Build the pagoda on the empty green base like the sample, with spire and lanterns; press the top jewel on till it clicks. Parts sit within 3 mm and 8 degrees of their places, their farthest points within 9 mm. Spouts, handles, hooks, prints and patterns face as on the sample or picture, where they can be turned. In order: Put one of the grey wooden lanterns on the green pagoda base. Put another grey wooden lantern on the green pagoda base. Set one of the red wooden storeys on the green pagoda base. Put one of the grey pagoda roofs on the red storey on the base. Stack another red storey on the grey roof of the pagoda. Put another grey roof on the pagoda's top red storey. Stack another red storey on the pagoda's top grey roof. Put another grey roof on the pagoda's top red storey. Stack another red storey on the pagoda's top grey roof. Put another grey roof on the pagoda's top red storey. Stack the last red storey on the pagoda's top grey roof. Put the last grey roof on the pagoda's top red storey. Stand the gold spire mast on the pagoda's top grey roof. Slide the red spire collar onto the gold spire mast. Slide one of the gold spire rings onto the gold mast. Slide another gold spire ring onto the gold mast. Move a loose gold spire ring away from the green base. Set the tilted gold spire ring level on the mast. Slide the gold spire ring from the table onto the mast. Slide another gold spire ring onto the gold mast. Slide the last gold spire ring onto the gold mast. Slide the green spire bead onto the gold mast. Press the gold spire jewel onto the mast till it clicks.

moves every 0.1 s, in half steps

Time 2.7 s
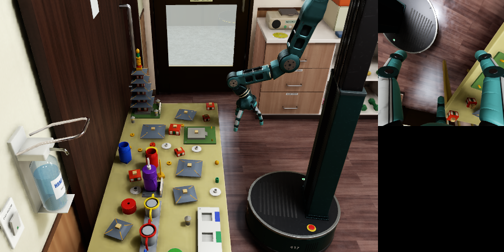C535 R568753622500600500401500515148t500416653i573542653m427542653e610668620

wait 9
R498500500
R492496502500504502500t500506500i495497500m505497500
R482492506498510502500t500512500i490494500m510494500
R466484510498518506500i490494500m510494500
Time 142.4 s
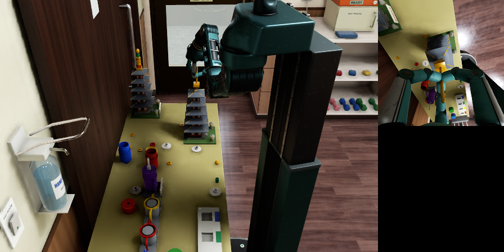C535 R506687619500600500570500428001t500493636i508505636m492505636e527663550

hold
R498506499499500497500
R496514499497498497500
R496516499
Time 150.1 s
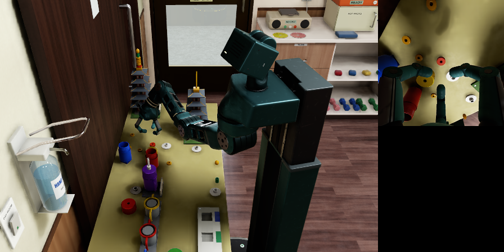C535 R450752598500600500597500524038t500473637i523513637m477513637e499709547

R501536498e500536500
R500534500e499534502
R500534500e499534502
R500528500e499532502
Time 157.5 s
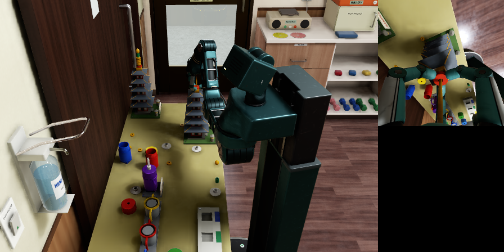C535 R506703619500600500560500420022t500480635i516509635m483510635e523696563

Ri492494494m509493494
R500504500t500504498i494495496m507495496
R500502500t500501499i498498499m503498499
R500500500t500499500i501500500m499500500
Rt500498500
R500498500t500498500i502501500m498501500
R500486500t500497500i502501500m498501500
R500468500t500495500i506503500m495503500
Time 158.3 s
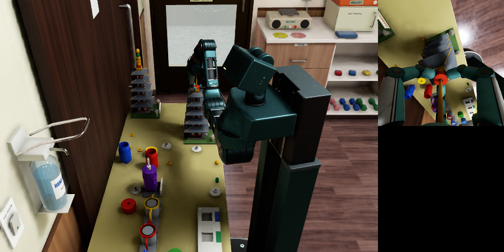C535 R506702619500600499560499420027t500478635i518510636m481511636e523695564

R501446498
R501430498t500497501m496502501
R500422500i502501501
R498422499t500499501
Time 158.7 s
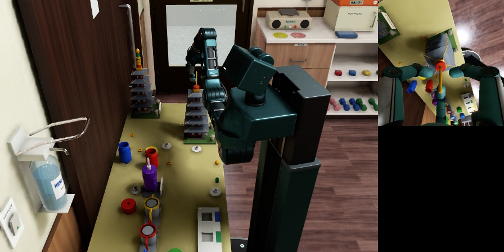C535 R506688619500600499560499420037t500473636i523513636m477513636e523682565

R488430498502500501500
R475440492504498501500
R452458486506494502500
R431480478505492504500
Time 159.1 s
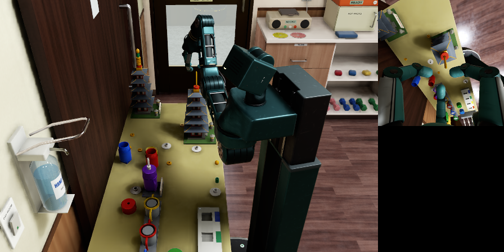C535 R502676618499600501561501421038t500473636i523514637m477513637e520670563

R418512473505490504500
R415542471503488503500t500502500i498499500m502499500
R419564471503486503500t500503499i497498499m503498499
R426576469503486503500t500502500i498499500m502499500
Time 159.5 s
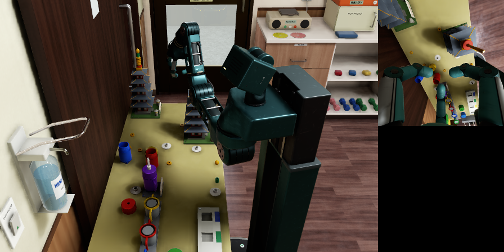C535 R483682611496600504568506427035t500474636i522513636m478513636e509681561

R434584470503486503500t500503499i497498498m503498498
R438588472501486503500t500500501i500500501m500500501
R442590473501488503500
R444592472501490503500i501501501m499501501
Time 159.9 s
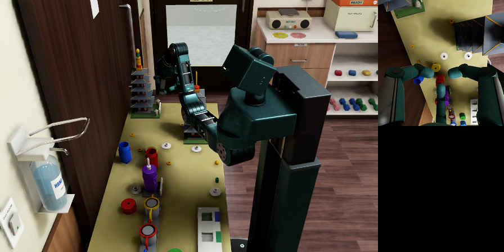C535 R469701605494600506575509434032t500476637i521512637m479512636e501700556

R446592473501490503500
R447592471501490503500
R449594471501490503500
R449594471501490503500
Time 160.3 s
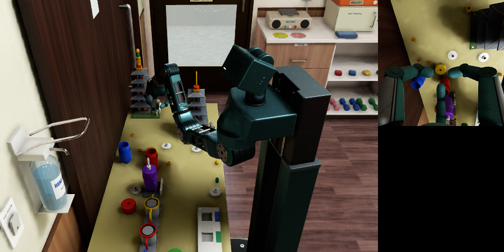C535 R457722599492599506579510440033t500475637i521512637m479512637e497717548

R450594470501492503500
R450594470501492503500
R450594470503492503500
R451592470503492503500
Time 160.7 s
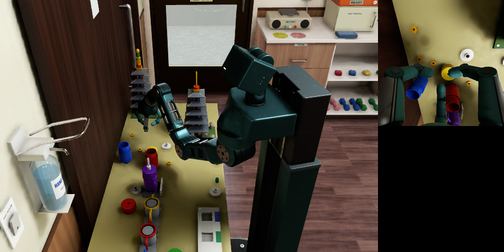C535 R446742592490599507583512445033t500475637i521512637m479512637e495730538

R456588474501494503500
R463582479501494503500
R473562485
R484540492501498503500
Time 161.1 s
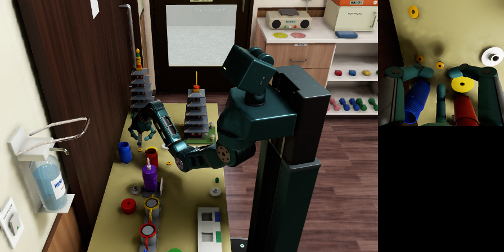C535 R438758588488599507585514449033t500475637i521512637m479512637e496738530

R494518498
hold
R500500500
hold
hold
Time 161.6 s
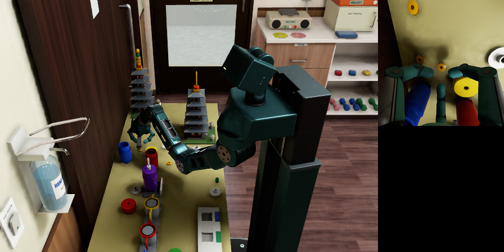C535 R437762587487599508585515449033t500475637i521512637m479512637e496740529

R500510500
R499522502502500501500
R497532501
R495536502t500504500i497498500m503499500
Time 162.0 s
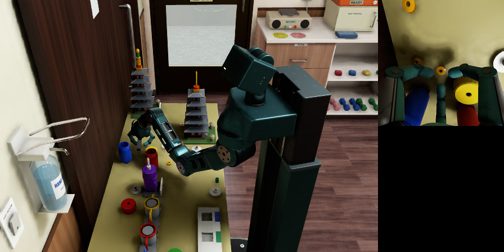C535 R437767588487599508585516450033t500475637i521512637m479512637e497741528

R495532502t500506500i495497500m504497500
R497526501
R497518501t500504500i495497500m505497500
R497514501t500504500i495497500m505497500
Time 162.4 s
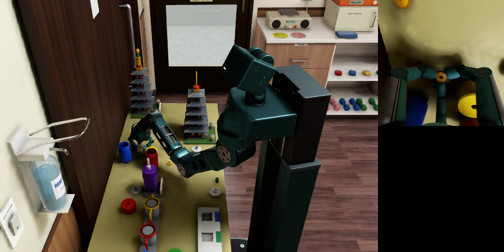C535 R436772588487599508585516450021t500481637i516509637m483510637e497742527

Ri495497500
Rt500499499i499499499m501500499
Rt500502497i496498497m504498497
Rt500504496i493496495m507496495
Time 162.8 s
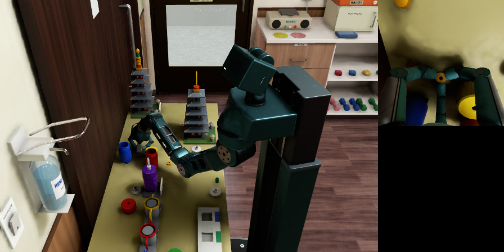C535 R436772588487599508585516450019t500482636i515508636m485509636e497742527

Rt500506496i492495494m508495494
R501500498m508495495
R503488499
R504470500
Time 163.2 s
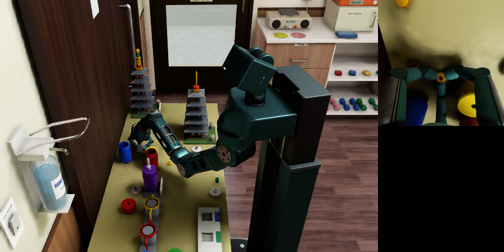C535 R436771588487599508585516450018t500483635i515508636m485509636e497742527

R510442502t500504498
R519420505
R528406515
R536400525
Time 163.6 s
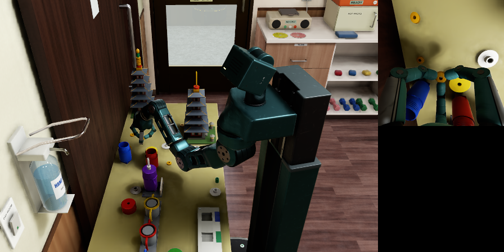C535 R441753590487599509585516450018t500483635i515508636m485509636e496738532

R542400529
R548402532
R550402530
R549402528
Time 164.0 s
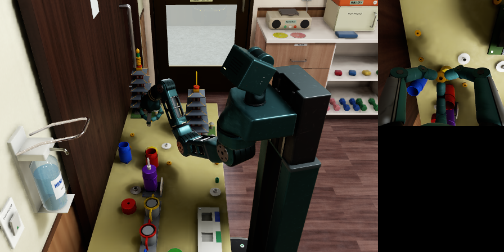C535 R450735596487599509585516450018t500483635i515508636m485509636e498727542

R550402526
R550404526
R552404527
R554404527
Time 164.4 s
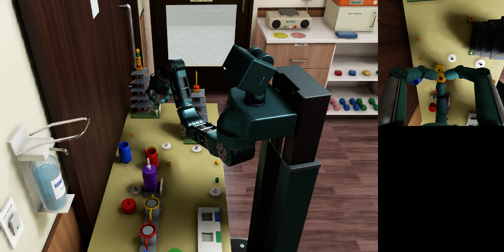C535 R462711603487599508585516450018t500483635i515508636m485509636e501712552

R556404526
R556406526
R558408527
R563410527
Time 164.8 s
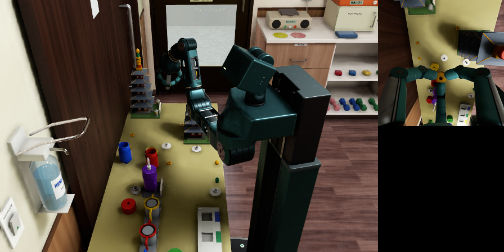C535 R475691608487599508585516450018t500483635i515508636m485509636e508694560

R566412528
R571418528
R579430529
R585446531500500500500
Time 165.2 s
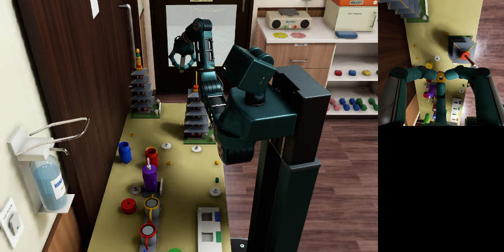C535 R491674615487599508585515450018t500483635i515508636m485509636e519676564

R583476528
R575502523
R552522516t500503499i491495494m508495494
R525528508
